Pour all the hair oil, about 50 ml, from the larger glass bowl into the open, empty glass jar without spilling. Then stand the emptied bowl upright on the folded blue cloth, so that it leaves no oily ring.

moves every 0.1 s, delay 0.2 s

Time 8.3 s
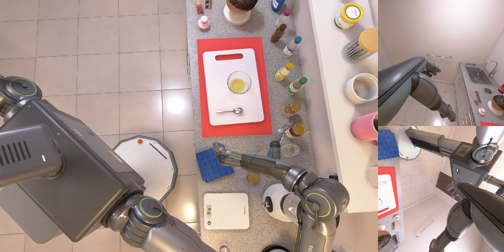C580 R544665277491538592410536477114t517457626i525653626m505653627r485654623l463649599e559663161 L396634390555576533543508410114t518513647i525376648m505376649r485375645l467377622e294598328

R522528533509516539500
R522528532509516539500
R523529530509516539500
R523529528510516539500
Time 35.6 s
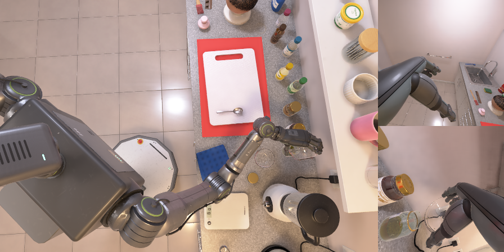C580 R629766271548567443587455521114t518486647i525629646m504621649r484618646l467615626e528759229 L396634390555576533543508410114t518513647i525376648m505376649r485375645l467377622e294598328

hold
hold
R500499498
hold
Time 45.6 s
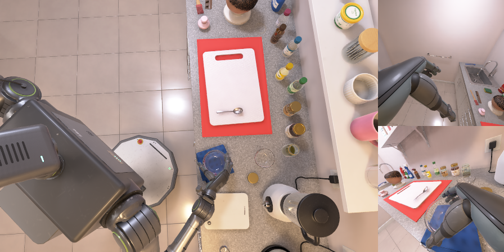C580 R529788260480561577595493530114t518486646i525628646m503621649r484618646l467615626e465755141 L396634390555576533543508410114t518513647i525376648m505376649r485375645l467377622e295598328

Rt500499500i500501500m500500501r500501500
Ri500501500l500501500
Rt500500499i499501499m500500501r500501500
Rt500501500m501500500r500501500l500502499
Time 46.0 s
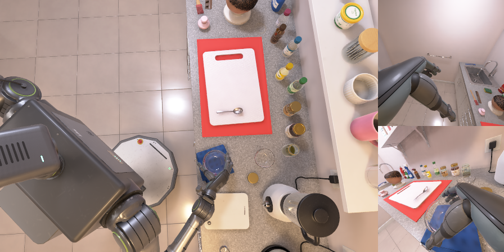C580 R530788260480561577595493530114t518482645i526630645m503623650r484619646l467615626e465755141 L396634390555576533543508410114t518513647i525376648m505376649r485375645l467377622e295598328

Rt500500499i499502498m500501499r500503500l500504498
Rt500495496i500507495m501508496r501510497l499508496
Rt500491494i500510493m501514491r501515493l499513493
Rt497490494i500511492m502518488r501516490l499517489
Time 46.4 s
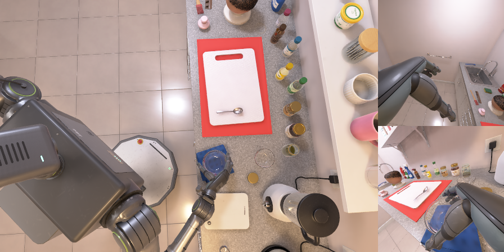C580 R529788260480561577595493530114t518482645i525631644m503624650r484620646l468615626e465755141 L396634390555576533543508410114t518513647i525376648m505376649r485375645l467377622e295598328

Rt498489494i500511492r500515490l499519486
Rt500489493i500511491m500511492r500513490
Rt502489491i500511490m500510492l498512489
Rt502490491m500510491r500510490l497511488
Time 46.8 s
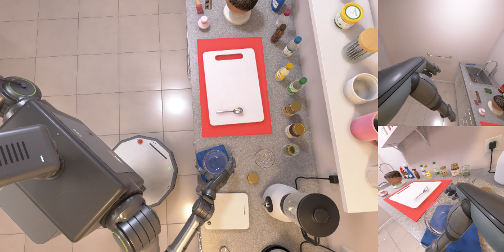C580 R529788260480561577595493530114t516470637i525645634m505642637r485640635l467635614e465755141 L396634390555576533543508410114t518513647i525376648m505376649r485375645l467377622e295598328

Rm500507493r500509492
Rt500497496
Rl499503496
Ri500499501
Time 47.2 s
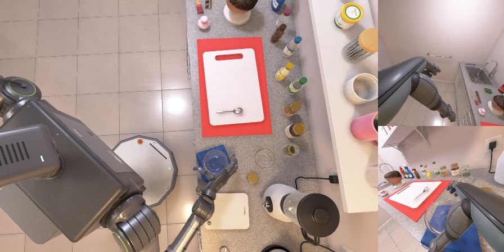C580 R529788260480561577595493530114t518459628i525654626m505653628r485651625l464646603e465755141 L396634390555576533543508410114t518513647i525376648m505376649r485375645l467377622e295598328

hold
hold
hold
hold
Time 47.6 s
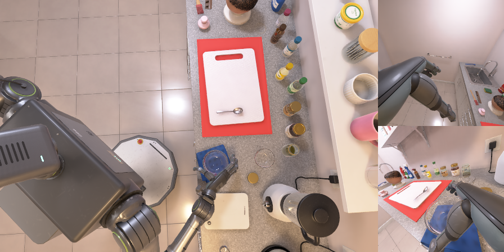C580 R529788260480561577595493530114t518458626i525653627m505654627r485654623l464647602e465755141 L396634390555576533543508410114t518513647i525376648m505376649r485375645l467377622e295598328

hold
hold
hold
R500496499
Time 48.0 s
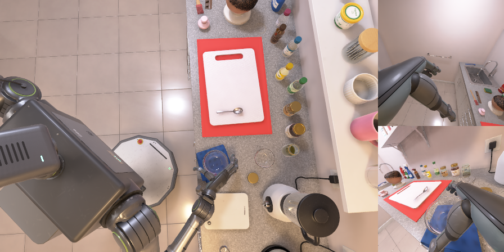C580 R529788260480561577595493530114t518458626i525653627m505654627r485654623l464647602e465755141 L396634390555576533543508410114t518513647i525376648m505376649r485375645l467377622e295598328

R500491498
R501484497
R502477496
R510468496
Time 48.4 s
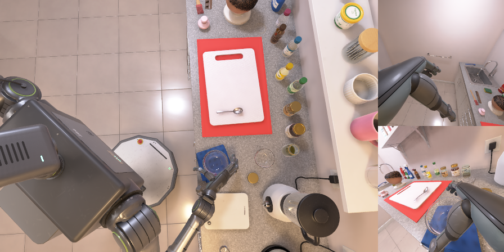C580 R530787260480561577595493530114t518458626i525653627m505654627r485654623l464647602e466755141 L396634390555576533543508410114t518513647i525376648m505376649r485375645l467377622e295598328

R520460496
R532455497
R540455498
R541458499
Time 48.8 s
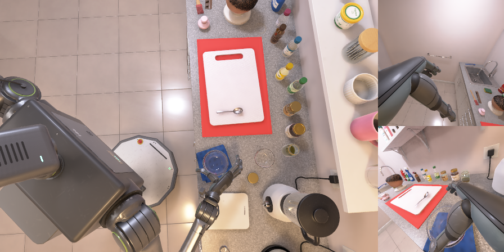C580 R532777258480561577595493530114t518458626i525653627m505654627r485654623l464647602e475749135 L396634390555576533543508410114t518513647i525376648m505376649r485375645l467377622e295598328

R537462500
R528471500
R518479500
R509489499
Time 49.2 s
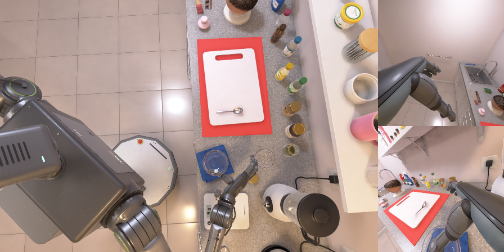C580 R547762258480561577595493530114t518458626i525653627m505654627r485654623l464647602e501731128 L396634390555576533543508410114t518513647i525376648m505376649r485375645l467377622e294598328

R503494499
hold
hold
hold
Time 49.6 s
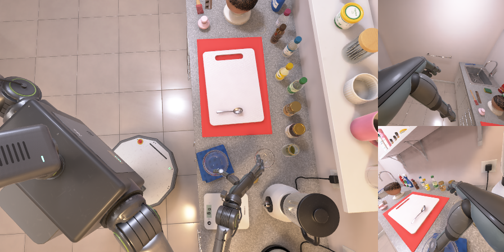C580 R551758258480561577595493530114t518458626i525653627m505654627r485654623l464647602e509723127 L396634390555576533543508410114t518513647i525376648m505376649r485375645l467377622e295598328

hold
hold
hold
hold
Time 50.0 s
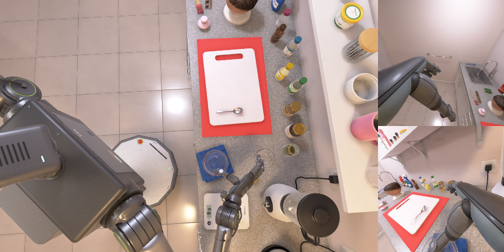C580 R551758258480561577595493530114t518458626i525653627m505654627r485654623l464647602e509723127 L396634390555576533543508410114t518513647i525376648m505376649r485375645l467377622e295598328

hold
hold
hold
hold
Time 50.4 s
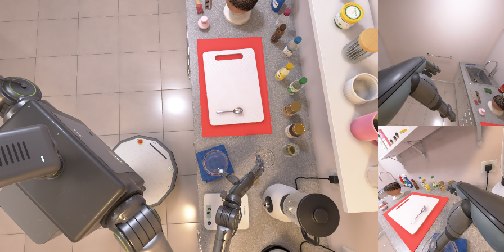C580 R551758258480561577595493530114t518458626i525653627m505654627r485654623l464647602e509723127 L396634390555576533543508410114t518513647i525376648m505376649r485375645l467377622e295598328

hold
hold
hold
hold
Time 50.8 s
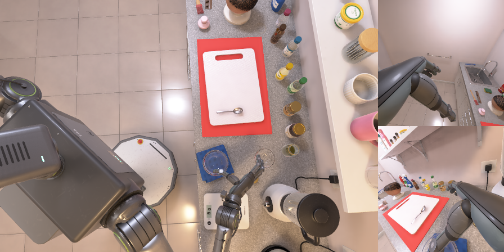C580 R551758258480561577595493530114t518458626i525653627m505654627r485654623l464647602e509723127 L396634390555576533543508410114t518513647i525376648m505376649r485375645l467377622e295598328

hold
hold
hold
hold
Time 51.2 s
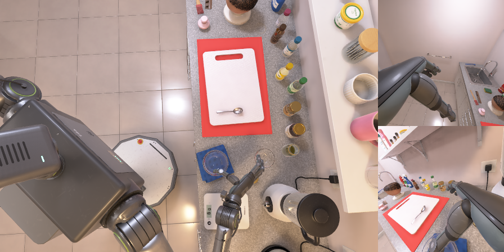C580 R551758258480561577595493530114t518458626i525653627m505654627r485654623l464647602e509723127 L396634390555576533543508410114t518513647i525376648m505376649r485375645l467377622e295598328

done
